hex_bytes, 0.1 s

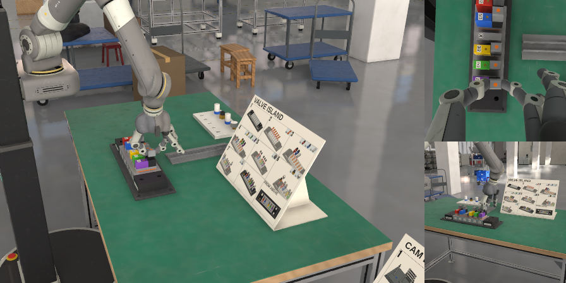R -208 695 1415, -12 94 31, 93 0 37, 19, tips 0 -22 175, 30 95 175, 0 20 178, -30 103 173. Base. Camera 809, 0 42 91, 100 0 0

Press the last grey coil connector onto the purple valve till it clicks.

7F07FA8157D982F811F99800800800800800800800800800800800800800800800
